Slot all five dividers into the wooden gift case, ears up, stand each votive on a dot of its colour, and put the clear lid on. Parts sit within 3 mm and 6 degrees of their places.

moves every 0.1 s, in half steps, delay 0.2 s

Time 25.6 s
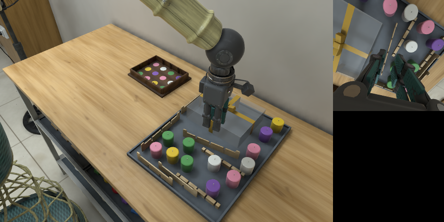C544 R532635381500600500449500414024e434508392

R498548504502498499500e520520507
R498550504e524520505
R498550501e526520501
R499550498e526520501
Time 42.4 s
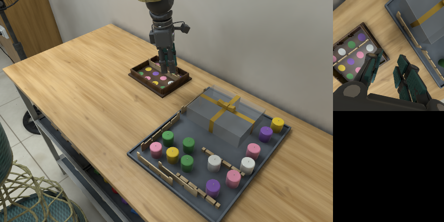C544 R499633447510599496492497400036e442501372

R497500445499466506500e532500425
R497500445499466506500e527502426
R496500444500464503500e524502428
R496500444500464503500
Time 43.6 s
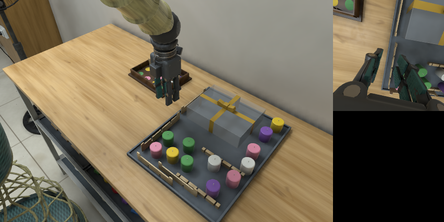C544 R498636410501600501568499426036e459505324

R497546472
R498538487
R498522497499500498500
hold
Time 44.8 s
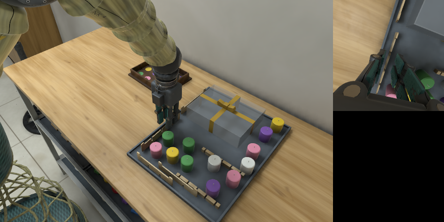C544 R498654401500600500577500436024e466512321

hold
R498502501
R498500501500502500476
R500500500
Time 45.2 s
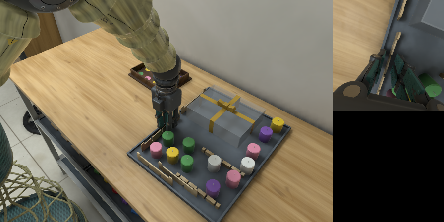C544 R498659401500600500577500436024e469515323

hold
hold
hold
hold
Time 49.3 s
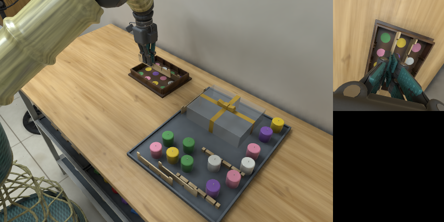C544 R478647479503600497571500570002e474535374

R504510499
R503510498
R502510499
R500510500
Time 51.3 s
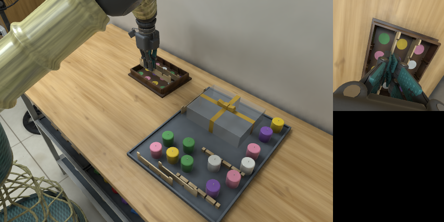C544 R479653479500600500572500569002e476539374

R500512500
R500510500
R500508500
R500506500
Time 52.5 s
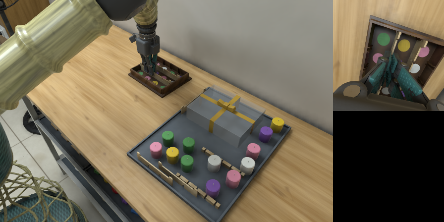C544 R479658479500600500572500569002e477542375

hold
hold
R499496498
R500480500
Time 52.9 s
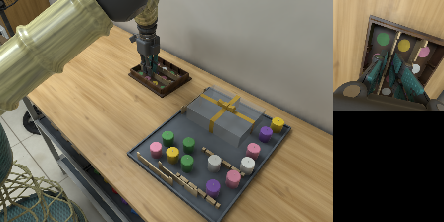C544 R479658479500600500572500569016e478542375

R500456500500500500528
R507430492
R517414483e497464458
R536418464500498500500e505472442
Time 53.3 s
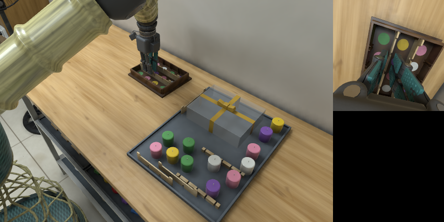C544 R479654479499600500572500569016e477540373

R554434448e509480431
R566454434500498500500e515488425
R571470428500498500500e517496425
R575484426500496500500e520504429
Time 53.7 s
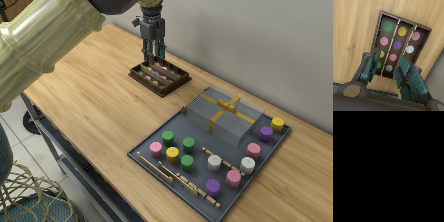C544 R487637472500600501571500570044e478533361

R575492426e519510431
R576498425497498500500e519514434
R576500425e517516435
R576500425500498500500e516516437
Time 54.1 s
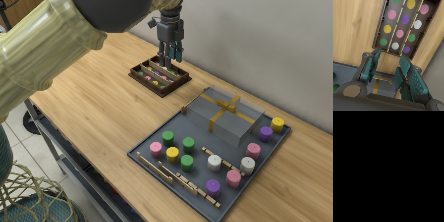C544 R503632456500600501570500572044e482534344

R575500426500498500500e512516439
R576500425499498498500e511518440
R576502425499498498500e509518444
R575504426499498498500e508520447
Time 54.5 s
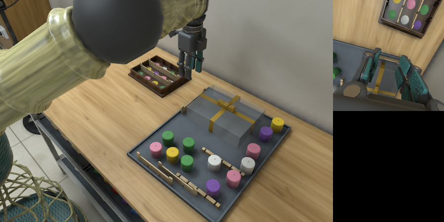C544 R520632439499600501569500573044e485537330

R573508427499498498500e509522451
R565514433500498500500e509524459
R559520442e508524467
R541528458e507520480
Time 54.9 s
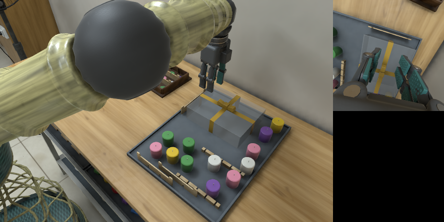C544 R537633422500600500567500574044e488542318

R524530475e509516491
R510520490e505510496
hold
R498500501
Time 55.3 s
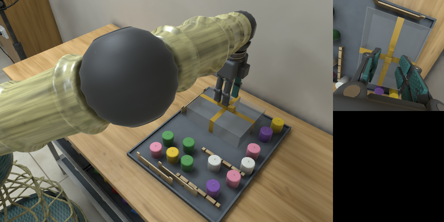C544 R547639412499600501567500574044e490547312

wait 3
R498498501
hold
R497498502
hold
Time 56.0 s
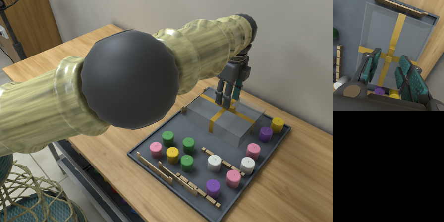C544 R547640412500600500567500574044e490547312

hold
hold
R500516500
R500532500
R500536500
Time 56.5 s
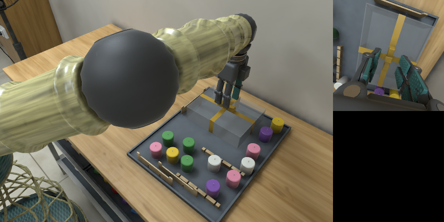C544 R547640412500600500567500574044e490547313

R500526500
R498512501
hold
hold
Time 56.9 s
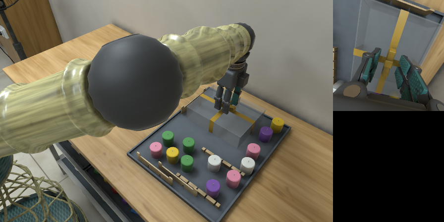C544 R547647412500600500567500574044e491550314

R499498498500500500460
R499498498500500500460
R500500500500500500461
hold
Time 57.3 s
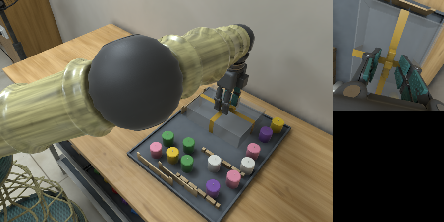C544 R547647412500600500567500574039e491550314

R498500501
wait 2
R498476501
R498452501e492486493
R494436502e489478491
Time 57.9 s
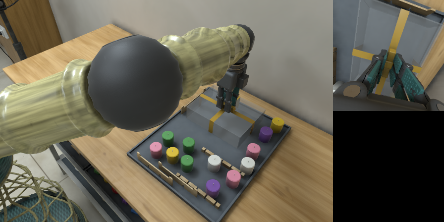C544 R547647412500600501567500574017e491550314

R486434501e487476489
R462444506
R435460506
R414472508
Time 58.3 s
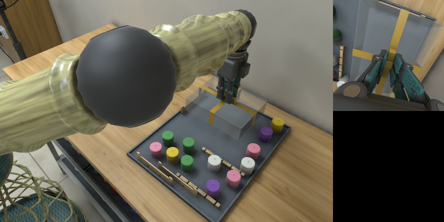C544 R546635412500600501567500574017e489545311

R400480509e480472480
R395488509e481474481
R395494509498500501500e483476487
R395496509e483476490
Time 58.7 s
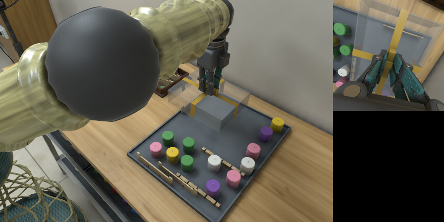C544 R528629414501600501567499574017e484538307

R394498508e484476495
R394496508e483476497
R395498509e484476502
R395498509e485476506
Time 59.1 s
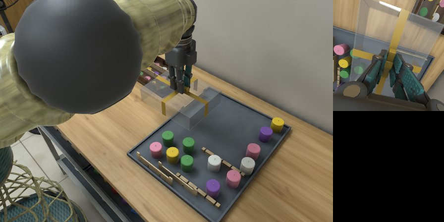C544 R506628415501600500567499574017e480532304

R395500509
R395506509
R397514508
R403528509e494484532
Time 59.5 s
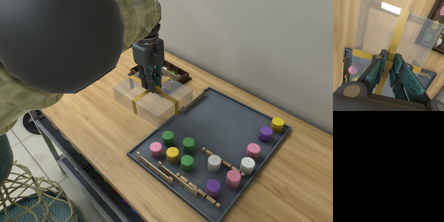C544 R483628417501600500567499574017e476526306

R410540509e501492539
R432552505
R452558503
R472554503
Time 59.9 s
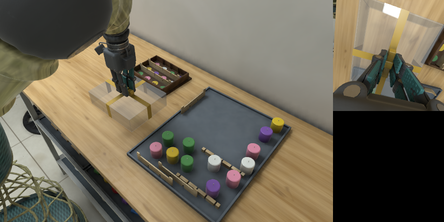C544 R461635419501600500567500574017e474522313

R487542502
R496522501
R499506498
hold
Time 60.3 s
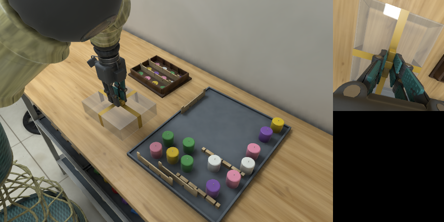C544 R455646419500600500567500574017e475523321

hold
hold
R498502501
R500506500
R500508500
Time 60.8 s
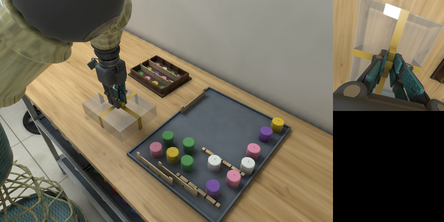C544 R455647419500600500567500574017e476523321

R501508502e507508502
R498506501
R498508501
R500498500
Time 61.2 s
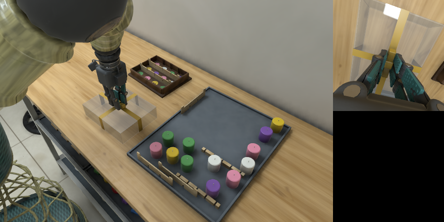C544 R455649419500600500567500574017e476524322

hold
hold
hold
hold
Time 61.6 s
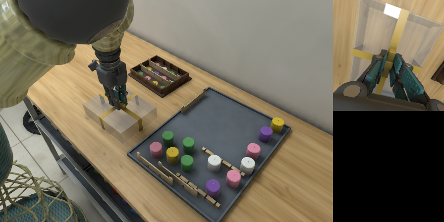C544 R455649419500600500567500574017e477524322

hold
R497500500500500500522
hold
hold
hold
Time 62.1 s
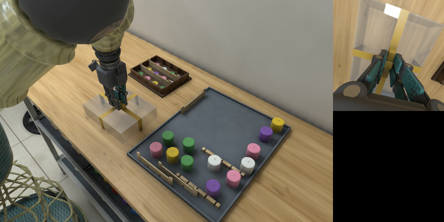C544 R455649419500600500567500574021e477524322

R500492500
R500472500
R506452501500502500496
R520446503500510500500
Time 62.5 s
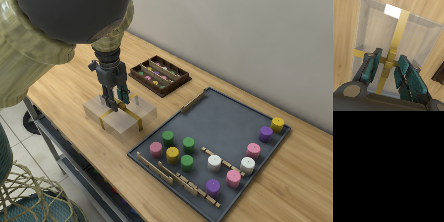C544 R455648419500600500567500574040e476524322

R536454506500518500500e491492474
R545468507500528500500e494496485
R545480507498534501500e494494495
R545486507497536500500e494492502
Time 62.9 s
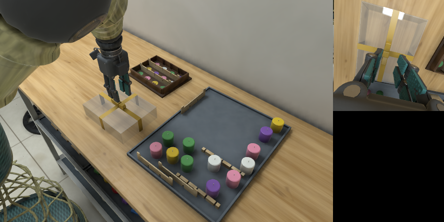C544 R459638420500600501572500569036e473521316

R546490506499536498500e495494504
R549492506500536497500e495494504
R549494506500536500500
R548496507500536500500
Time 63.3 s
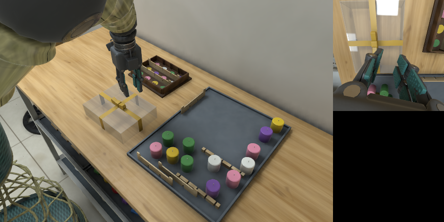C544 R469634421500600500588500547036e472520316

R548498507499536498500
R546498506499536498500
R546498506499536498500
R549500506500534497500e503500510
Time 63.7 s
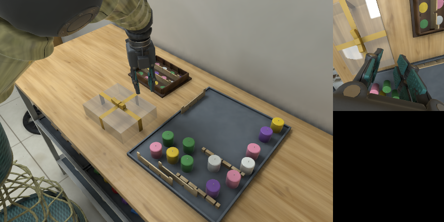C544 R480633422499600500598501521036e472518317

R549502506502534499500
R548504505500536500500
R548504507499536498500
R546504509499536498500
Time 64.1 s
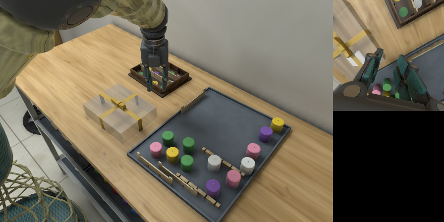C544 R491633424500600500600500494036e472518320

R546506506500536500500
R548510505502536499500e506506518
R548514505500536497500e505508521
R543518508499536498500e504508526
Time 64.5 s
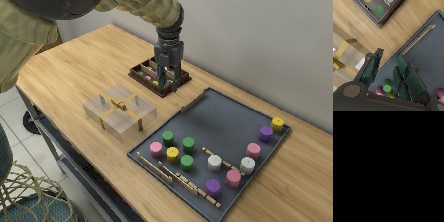C544 R501635425499600500594501467036e472518325

R540524508499534498500
R541536505500530500500
R537544503500524500500
R524546502502514499500
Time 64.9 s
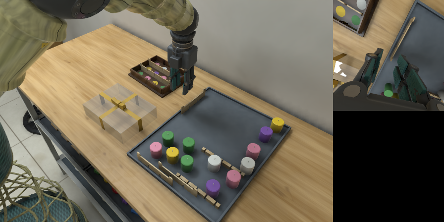C544 R511639427500600500582500443036e474520330

R510536503
R501518502
hold
hold
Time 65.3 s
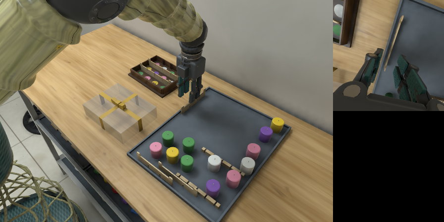C544 R517648427499600500575501434036e476524335

hold
R502512503499500498488
R506526508e512516513
R505536506500502500500
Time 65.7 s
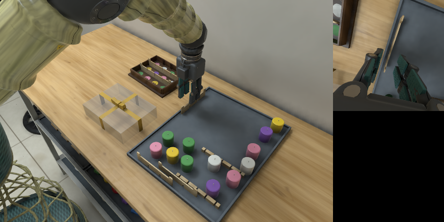C544 R517649427500600500575500434036e477524336

R503536500
R499528498
R498518501
R498510501
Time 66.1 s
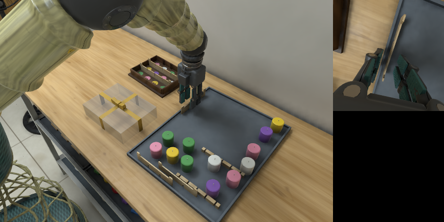C544 R518657428500600500574500433034e479528339

hold
hold
R500498500500500500476
hold
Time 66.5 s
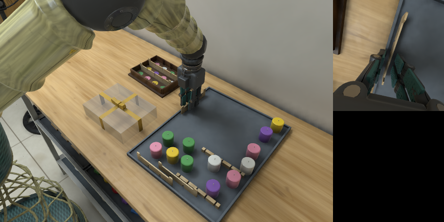C544 R518659428500600500574500433024e480529340

hold
R498500501
hold
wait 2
R500476500
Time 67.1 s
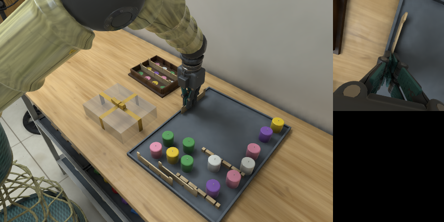C544 R518659428500600500574500433002e480529340

R498452501
R493432510e482474486
R482426523e480472493
R467436544500502500500e475470513
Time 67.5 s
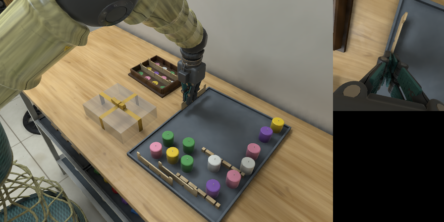C544 R518652428500600500574500433002e478527338

R452450563502502499500e473470537
R441468575502502499500e472474553
R436480582503504498500e475482560
R437490583503504498500e476488565
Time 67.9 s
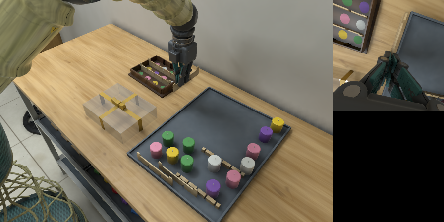C544 R509639439501600501574500432002e473520341

R437496583e474490566
R436500582503504498500e474494569
R434502583503504498500
R436506582503502498500
